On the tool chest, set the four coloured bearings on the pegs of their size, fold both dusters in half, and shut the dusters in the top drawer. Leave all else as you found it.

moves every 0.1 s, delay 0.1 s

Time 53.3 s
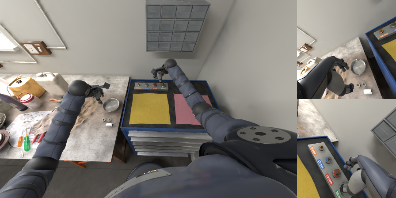C552 R518633400500600500458500591048t515515624i524578625m506578625r490540565l479538557e567606310 L429623348500600499526499403043t515482624i524424625m506423625r490460566l479460559e403609256 E480552

R492499499500494500500 L540510535501502500500
Rl500501501 L541510536501502500500
Rl500501501 L541510535501502500500
L540510535501502500500
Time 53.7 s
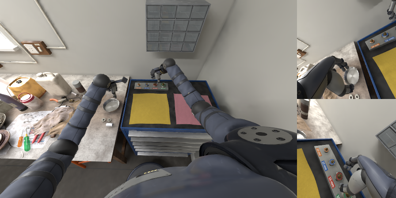C552 R515633399501600500451500587048t515515624i524578625m506578625r490540566l479539559e565605312 L447627363500600499523499403048t515484624i524422625m506422625r490460567l479460559e418606269 E480552

L540510535e529479528
L540510534501502500500r500500499e523470530
L533508529e519469526
L523506521501501499500e515475519
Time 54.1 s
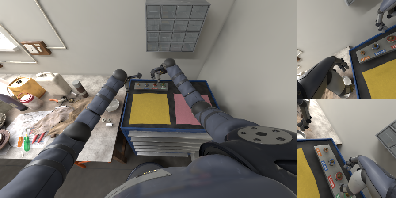C552 R515633399500600500451500587048t515515624i524578625m506578625r490540566l478539560e565605312 L464632378499600499520500402048t515485624i524422625m506422625r490460566l479460559e431597281 E480552

L513503512e509484511
L504501505e503494504
hold
hold
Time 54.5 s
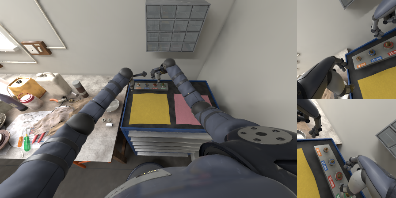C552 R515633399500600500452500587048t515515624i524578625m506578625r490540566l478539560e565605312 L469633382500600500519500402048t515485624i524422625m506422625r490460566l479460559e436589287 E480552

hold
B499500496
B496500486
B491500472
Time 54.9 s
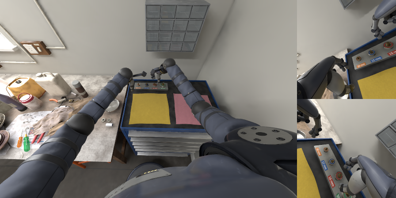C552 R516633399500600500451500587048t515515624i524578625m506578625r490540566l478539560e565605312 L469633382500600500520500402048t515485624i524422625m506422625r490460566l479460559e435589286 E480552

R503499499 L503498499 B486501457
R504499498 L504498498 B482501445
R504499498 B479501436
R502499498 L502499499 B478501431
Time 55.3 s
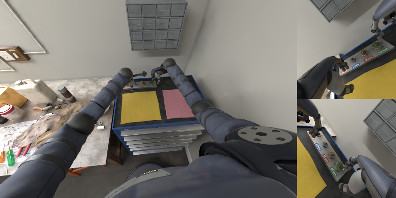C552 R516633399501600500452500587048t515515624i524578625m506578625r490540566l478539560e563605314 L469633382500600500519500402048t515485624i524422625m506422625r490460566l479460559e434589286 E480552

R500499499 B477502427
B476502427
B477501432
B480501439
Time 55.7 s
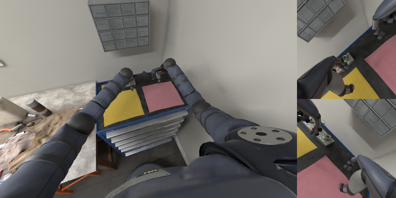C552 R516633399500600500452500587048t515515624i524578625m506578625r490540566l478539560e563605314 L470633382500600500519500402048t515485624i524422625m506422625r490460566l479460559e434589286 E480552

B483501447
R498500500500500500500 B486501458
R497501501 L497501500 B491500473
B496500488
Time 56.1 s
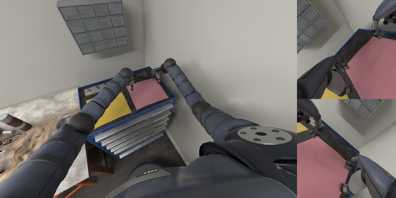C552 R516633399500600500451500587048t515515624i524578625m506578625r490540566l478539560e564605313 L469633383500600500520500402048t515485624i524422625m506422625r490460566l479460559e434589287 E480552

R496500501 L496501501
hold
hold
hold
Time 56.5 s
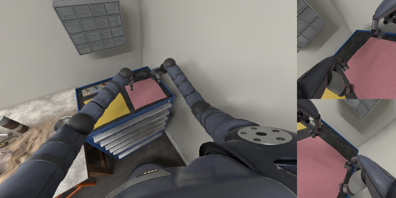C552 R516633399500600500451500587048t515515624i524578625m506578625r490540566l478539560e566605311 L469633382500600500520500402048t515485624i524422625m506422625r490460566l479460559e436589286 E480552

hold
R501505498500499500500 L502505496500499500500e497501499
R500512497500497500500 L502513492500497500500e493502498
R501521495501494500500 L504521487501495500500e491505496
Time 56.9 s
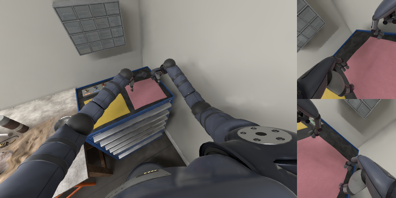C552 R515635399500600500450500587048t515515624i524578625m506578625r490540566l478539560e565605311 L469635381500600500521500402048t515485624i524422625m506422625r490460566l479460559e435589287 E480552

R502527494501493501500 L506526483501493500500e492506495
R502528494500495501500 L506527485500494500500e495504497
R502523496500497500500 L505523490500497500500e498502499
R500516498501498500500 L501517495
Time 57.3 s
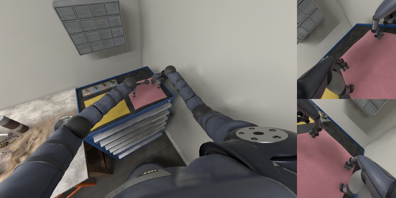C552 R516645397499600501443499582048t515515624i524578625m506578625r490540566l478539560e567608308 L472645376500600501529501404048t515485624i524422625m506422625r490460566l479460559e432591285 E480552

R499510500 L499510498500499500500e500498501
R499505500 L499505499
hold
L500501500
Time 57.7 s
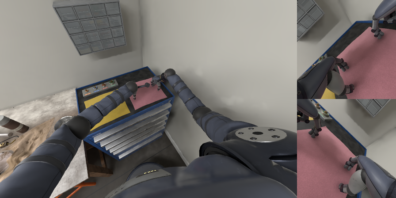C552 R516649397499600502442498582048t515515624i524578625m506578625r490540566l478539560e567609307 L472649375500600502530502405048t515485624i524422625m506422625r490460566l479460559e432591285 E480552

hold
Rt501504500i500496500m500496500 Lt500496500i500504500m500504500
Rt500505500i500495500m500495500 Lt500495500i500505500m500505500
Ri500495500m500495500 Lm500505500
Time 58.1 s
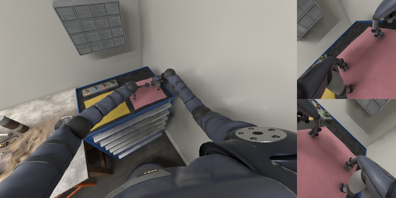C552 R516649397499600501442498582045t515516624i524576625m506576625r490540566l478539560e567609307 L472649375500600501530501405045t515483624i524423625m506423625r490460566l479460559e432591285 E480552

Rt500504500i500495500m500495500 Lt500496500i500505500m500505500
Rt500504500i500495500m500495500 Lt500496500i500505500m500505500
Rt500504500i500495500m500495500 Lt500496500i500505500m500505500
Rt500504500i500495500m500495500 Lt500496500i500505500m500505500
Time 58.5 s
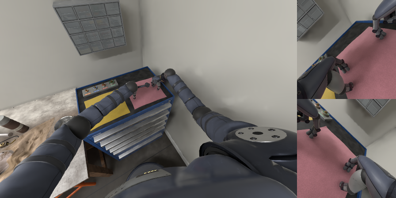C552 R516649397499600501442498582034t515520624i524569625m506570625r490540566l478539560e567609307 L472649375500600501530501405034t515479624i524430625m506430625r490460566l479460559e432591285 E480552

Rt500505500i500495500m500495500 Lt500496500i500505500m500505500
Ri500495500m500495500 Lt500495500i500505500m500505500
Rt500505500i500495500m500495500 Lt500495500i500505500m500505500
Rt500505500i500495500m500495500 Lt500495500i500505500m500505500
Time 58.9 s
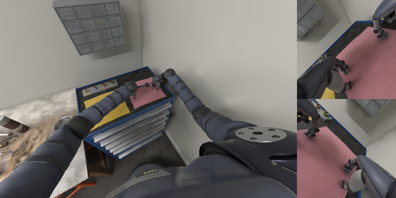C552 R516649397499600501442498582024t515524624i524563625m506564625r490540566l478539560e567609307 L472649375500600501530501405024t515475624i524436625m506436625r490460566l479460559e432591285 E480552

Rt500505500i500494500m500495500 Lt500495500i500505500m500505500
Rt501505500i500494500m500495500 Lt500495500i500505500m500505500
Rt501505500i500494500m500495500 Lt500495500i500505500m500505500
Rt500505500i500494500m500495500 Lt500494500i500505500m500505500
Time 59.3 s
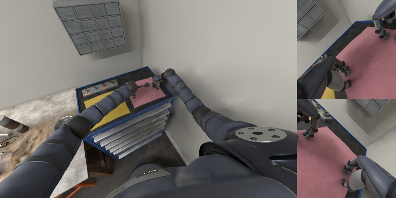C552 R516649397499600502442498582013t515530625i524557626m506558625r490540566l478539560e567609307 L472649375500600501530501405013t515470625i524442625m506442625r490460566l479460559e432591285 E480552

Rt500505500i499494500m500495500 Lt500494500i500505500m500505500
Rt500506500i499494499m500495500 Lt501494500i500506500m500505500
Rt500506500i499494499m500494500 Lt501493500i500506500m500505500
Rt500506500m500494500 Lt500493500i500507499m500505500
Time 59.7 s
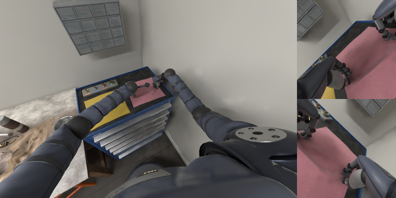C552 R516649397499600502442498582000t515535625i524550625m506552626r490540566l478539560e567609307 L472649375500600501530502405002t515465625i524447626m506448626r490460566l479460559e432591285 E480552

Rt500506499 Lt500492499m500505499
Rt500507500 Lt500492499m500503500
Rt500507499 Lt500492499
Rt500508499 Lt500494499i499501500m500502499
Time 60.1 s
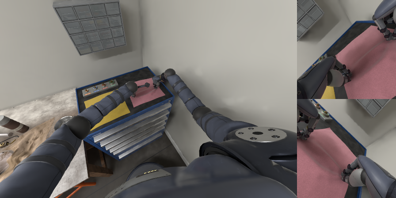C552 R516649397499600502442498582000t514539626i523547625m507548626r490540566l478539560e567609307 L472649375500600502530502405000t515460626i525452625m506452626r490460566l479460559e432591285 E480552

Ri500499500m500498499 Lt501490496i498504498m500505497r500500499l500500499
Rt501511496i499496498m499495497r500500499l501500499 Lt502482494i497508497m499508496r500500497l500500497
Rt502516494i498493497m499493496r500500497l501500497 Lt502480493i497508496
Rt502517493i497492497m499492495 Li497507497m499508496r500500497
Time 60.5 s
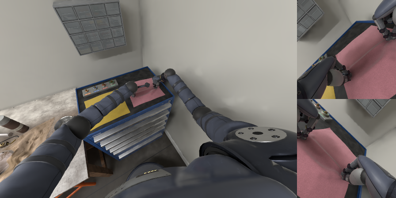C552 R516649397499600502442498582000t514541625i524548625m507548626r490540565l479539559e567609307 L472649375500600502530502405000t515459625i524453625m506453626r490460564l479460557e432591285 E480552

Rr500500497 Lr500500497l501499498
Rr500500497l501500498 Ll501499498
Rl501500498 Lr500500497l501499498
Rr500500497l500500498 Lr500500497l500500498
Ri498493497m498493496l500500498 Lt500483494m498507496
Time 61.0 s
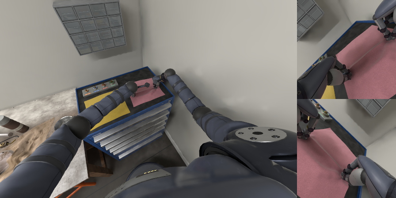C552 R516649397499600502442498582000t516542625i523548625m508547625r490540561l479539555e567609307 L472649375500600502530502405000t517457625i525451625m508453625r490460561l479459555e432591285 E480552

R500500500t500506497i501504501m499500499r500501500l500501500 L501499500t499493497i499501499m499499498r500500501l500501500
R500497500t499487500i502517502m500517501r500500502l500500502 L500497500t499512500i501486501m500482501l501502503e496494503
R500494500t499477500i500528500m499527500r500501505l500501504 L500494501t499522500i500474501m500471501r500499505l500501506e495491505
R500491500t499478501i500522500m500523501 L500491501t499524500i499475500m499472502e496491504
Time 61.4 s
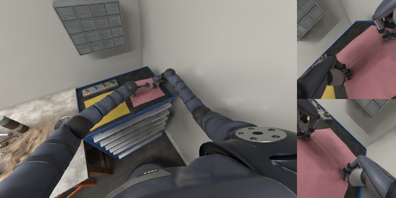C552 R516649397499600501442498582000t516542624i525552626m508550625r490540560l479540555e567609307 L472649374500600501530501405000t517457625i525448626m507449625r490460560l479460554e431590286 E480552

R500490501t500482500i499516499m499517500r499501503l500500503 L500490500t499520499i499484499m498483499r500500504e497492504
R500491501r500500502 L499491501i499493499m499494499e497491504
R499493501 L499494501r500500502e497492504
R499494502l500499501 L499494502e498492504
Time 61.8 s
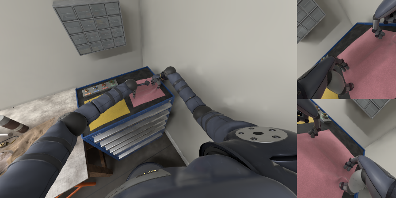C552 R516645397499600502442498582045t515517625i524577626m507576626r490541565l479540559e567608308 L472645375500600501530502405045t515483624i524423626m506422626r490460565l478461559e429586287 E480552

R499495502 L499495502e498492504
R499495502 L499494502e498491504
R499494502 L499495501e498492503
R499494502 L499494501e498492503
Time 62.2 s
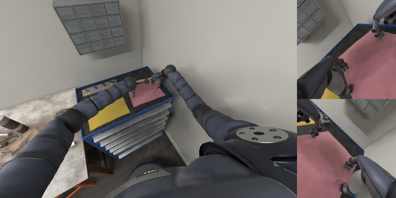C552 R516643398499600502442498582048t515515625i524578626m507578626r490541566l478539560e567608309 L471643376500600502530502405048t515484624i524422625m507422625r490460566l478461559e428583289 E480552

R499496501 L499496501
R499498500 L499498501
L500499501
hold
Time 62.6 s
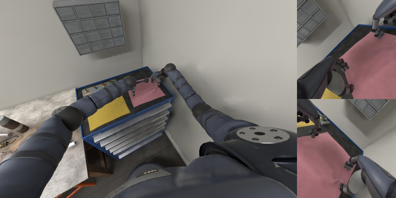C552 R515641398499600502442498582048t515515625i524578626m507578626r490541566l478539560e567607309 L471641376500600501530502405048t515484624i524422625m507422625r490460566l478461559e428581289 E480552

hold
hold
R501505501499502500500 L499505504499502500500
R501510501499504500500 L498510507499504500500
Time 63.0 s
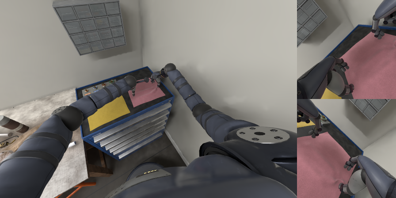C552 R515641398499600501443498582048t515515625i524578626m507578626r490541566l478539560e567607309 L471641377500600501529501404048t515484624i524422625m507422625r490460566l478461559e428581290 E480552

R501516502499505500500 L498516508499505500500
R501519501499504499500 L499518508500504500500
R501516500 L499516505500502500500
R500510500 L500510501
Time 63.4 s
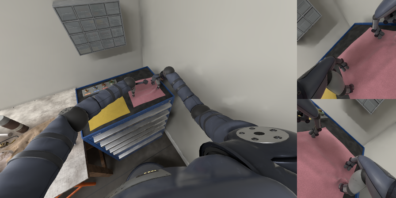C552 R516648399500600499448500585048t515515625i524578626m507578626r490541566l478539560e565608309 L470648380500600500524500403048t515484624i524422625m507422625r490460566l478461559e432582290 E480552

hold
R501503499500500500500m499501500
Rm499501500
hold
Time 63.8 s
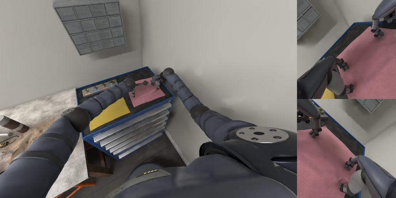C552 R516649399500600500448500585048t515515624i524578625m506578625r490541566l478539560e565609309 L470649380499600500523501403048t515484624i524422625m507422625r490460566l478461559e433583290 E480552

Rt500505500i500495500m500496500 Lt500495500i500504500m500504500
Rm500495500 Lt500494500i500505500m500505500
Rt500505500i500495500 Li500505500m500505500
Rt500505500i500494500m500495500 Lt500496500i500505500m500505500
Rt500505500m500495500 Lt500496500i500505500m500505500
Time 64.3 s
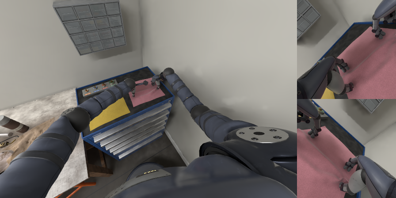C552 R516649399500600500448500585041t515518625i524573625m506574625r490541566l478539560e565608309 L470649380499600500523501403039t515480624i524426625m507426625r490460566l478461559e433583290 E480552

Rt500505500i500494500m500495500 Li500505500m500505500
R500503500t500505500i500494500m500495500 Lt500496500i500505500m500505500
Rt500505500i500494500m500495500 Lt500496500i500506500m500505500
Rt500506500i499494500m500495500 Lt500496500i500506500m500505500
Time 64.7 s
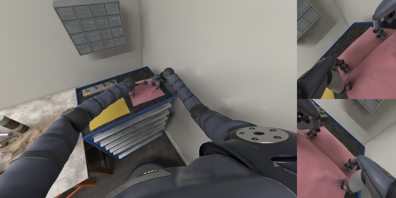C552 R516649399500600500448500585031t515522625i524567626m506568625r490541566l478539560e565608309 L470649380500600500523501403030t515476624i524431626m507432625r490460566l478461559e433583290 E480552

Rt500506500i499494500m500495500 Lt500496500i500506500m500505500
Rt500506500i500494500m500495500 Lt500496500i500506500m500505500
Rt500506500i500493500m500495500 Lt500496500i500506500m500505500
Rt500506500i500493500m500495500 Lt500495500i500506500m500505500
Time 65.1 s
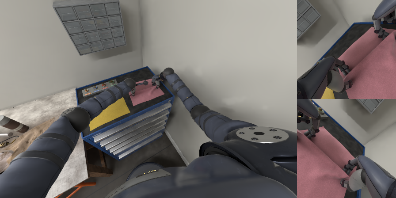C552 R516649399500600500448500585018t515528625i524560626m506562625r490541566l478539560e565608309 L470649381500600500523501403019t515472624i524437626m507438625r490460566l478461559e433583290 E480552

Rt500506500i500493500m500495500 L499503500t500495500i499507500m500505500
Rt500506500i500492499m500495500 Lt500495500i499507500m500505500
Rt500506499i499492498m500495500 Lt500495500i499507499m500506500
Rt500507499i499494498m500495500 Lt500495500i500508499m500506500
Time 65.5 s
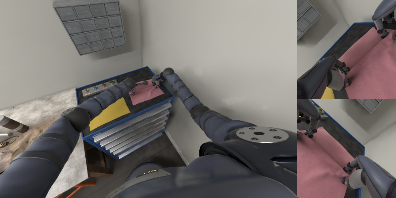C552 R516649399500600500448500585005t515534625i525553626m506556625r490541566l478539560e565609309 L470649381500600501523501403007t515466624i524444626m507444626r490460566l478461559e433583290 E480552

Rt500506500m500495500 Lt500495500i500507499m500506500
Rt500501500m500494500 Lt500495500m500506500
Rt500503499i499498499m500496499 Lt500494500
Rt501510497i498495499m500496498l500500499 Lt500493498i499504499m499504498
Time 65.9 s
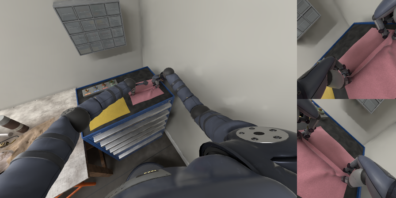C552 R516649399500600500448500585000t515536626i525550626m506551626r490541566l478539560e565609309 L470649381500600500523501403000t515464625i525451625m507450626r490460566l478461559e433583290 E480552

Rt502516495i497493497m500494496r500500497l501500497 Lt501486496i498506498m499507497r500500498l501500499
Rt502520494i497491497m499493496 Lt501481493i497508497m498509495r500500497l501500497
Rl501501497 Lt501480493i496509496
Rr499500497l501501497 Lm499509495r500500497
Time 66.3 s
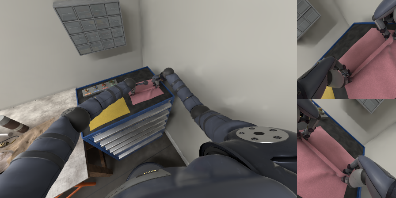C552 R516649399500600500448500585000t514536625i524548625m507550626r491541563l479539557e565609309 L470649381500600500523500403000t515463626i525452625m506451626r490460564l479461558e433583290 E480552

L498503500500500500500r500500497l500500498
Rt502519493i497491496r500500497l500500498 Ll500500498
Rr500501497l500500498 Lr500500497l500499498
Rl500500498 Ll501499498
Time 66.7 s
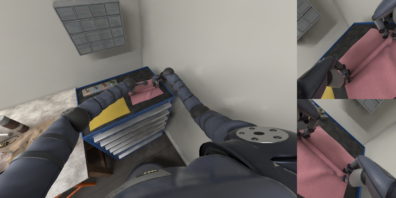C552 R516649399500600500448500585000t515538625i525550626m506551626r490540560l479540554e565609309 L470649380500600501523501403000t515463625i524451625m507451626r491460561l479461555e433583290 E480552

Rm500492496r500501497l500501498 Lr500499497l500499498
Ll500499498
Rr500501498l500501499 Lr499499498
Rl500501499 Ll500499498
Rr499501499 Lr499499499
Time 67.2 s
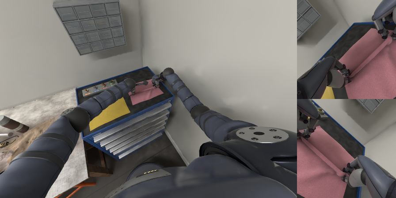C552 R516649399500600500448500585000t515538625i525550625m506551626r490542557l478541552e565609309 L470649380500600501523501403000t515463625i524451625m507451626r490459557l479459552e433583290 E480552

hold
Lr500499499
Lr500498499
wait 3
R501500501 L499500501
R501495501t501519493i496490496m499492495 L499495501
R500487503 L498487502t501480493i497510496m498510495
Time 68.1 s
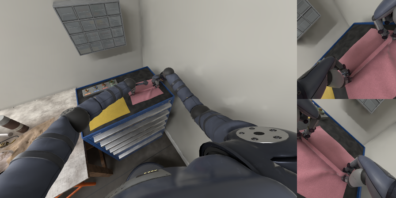C552 R516649399500600500448500585000t515538625i525550625m506550626r490542556l478542551e565608309 L471649380500600500523500403000t515462625i524451625m508451626r490457556l478458551e433583290 E480552

R498479505 L497479503
R496471508500498500500m499491496 L496471505500498500500
R494466511500497500500 L495467507500497500500
R493464514500497500500 L494464509500497500500e497479507
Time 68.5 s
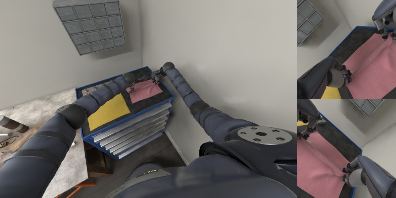C552 R514639402500600500446500584000t515538625i525550626m506550626r490542556l478542551e564605312 L469639382500600500525500403000t516463626i524452625m508452626r490457556l478458551e431580291 E480552

R492463516500496500500 L494464510499497500500e499473508
R492462517500496500500 L494463511500496500500e501471508
R492465515500497500500 L494465509500496500500e503476507
R494473511500497500500 L495473507500497500500
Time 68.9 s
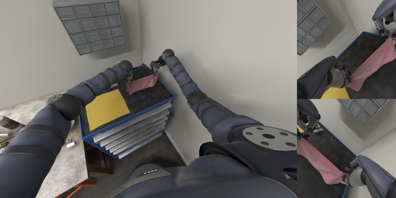C552 R511623408500600500442500582000t515538625i525550626m506550626r490542556l478542551e560596319 L467623386500600500530500405000t516463626i524452625m508452626r490457556l478458551e431569294 E480552

R496481507 L497482504
R498491504 L499491502
hold
hold
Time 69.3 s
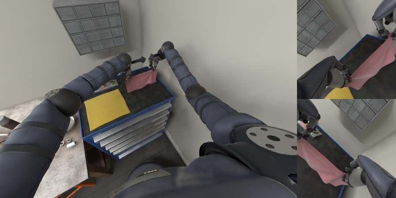C552 R510617411500600499440500580000t515538625i525550626m506550626r490542556l478542551e556590324 L466616388500600500532500405000t516463626i524452625m508452626r490457556l478458551e432564295 E480552

hold
hold
hold
hold
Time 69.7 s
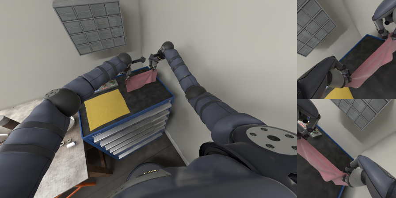C552 R509617411500600500440500580000t515538625i525550626m506550626r490542556l478542551e556590324 L466616388500600500532500405000t516463626i524452625m508452626r490457556l478458551e432564295 E480552

hold
hold
hold
R502505497 L501506496
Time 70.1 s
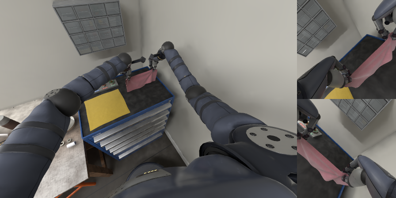C552 R509617411500600500441500580000t515538625i525550626m506550626r490542556l478542551e556590324 L466616388500600500532500405000t516463626i524452625m508452626r490457556l478458551e432564295 E480552

R505512492 L503513492
R509519483 L508519483
R514523476 L513522475
R517525469 L516525469
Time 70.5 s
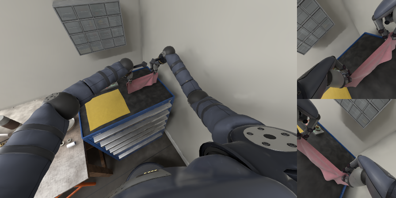C552 R512623406500600500441500580000t515538625i525550626m506550626r490542556l478542551e560595320 L469623383500600500532500405000t516463626i524452625m508452626r490457556l478458551e430567294 E480552

R519525466 L517525467e489514494
R518527467 L517527467e492514494
R517530470 L516529470e496517494
R515532473 L514531473e499518494
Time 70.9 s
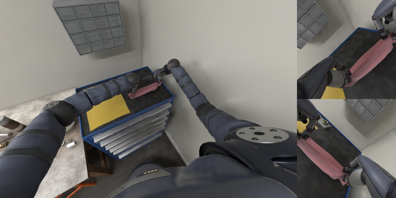C552 R519634393500600500441500580000t515538625i525550626m506550626r490542556l478542551e571606309 L476634369500600501532501405000t516463626i524452625m508452626r490457556l478458551e424574291 E480552

R514531475 L512530476
R513524477 L512524477
R512517478 L511517478
R509509483 L508509483
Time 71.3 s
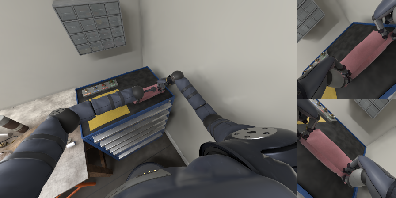C552 R525645382500600500440500580000t515538625i525550625m506550626r490542556l478542551e579612297 L482645359500600501532501405000t516463626i524452625m508452626r490457556l478458551e424582288 E480552

R506505489 L505504489
R503502495 L502501495
hold
hold
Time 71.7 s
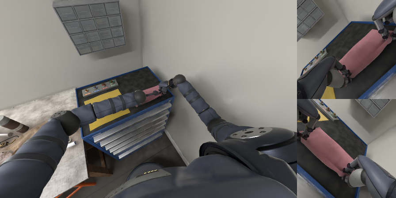C552 R527647378500600500441500580000t515538625i525550626m506550626r490542556l478542551e583614293 L484647355500600501532501405000t516463626i524452625m508452626r490457556l478458551e424584287 E480552

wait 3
R501500500
R501499499t501512495i498496498m499498497r500500501l500500501 L500499499t501486495i499503499m498503497r500501501l500500501
R502498498t500495499i500512501m500513500r500499504l500499503 L501498497t500504499i501487502m499487500r500502505l501502505
R502498497t500479500i500525501m500521500r500498508l501498507 L502497496t499519499i501473501m501473500r500501506l501503506
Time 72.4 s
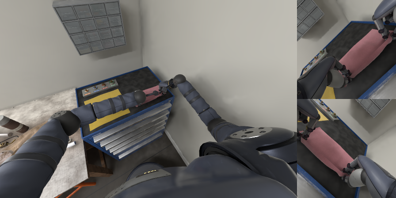C552 R527647378500600500440500580000t515538625i525550626m506550626r490542556l478542551e583614292 L484647355500600500532500405000t516463625i524452625m508451626r490457556l478458551e424584287 E480552

R502498496t500475500i499527500m500525500r500499505 L502498496t499524499i501473500m500477500r500502508l501502507
R502498496t500481500i498514499m500518500 L503498497t499519500i499480498m499483499
R502499496i499508499r500500502l500499502 L502499497m498492499l500500503
R501499496l500500502 L502498496t500502500r500500502
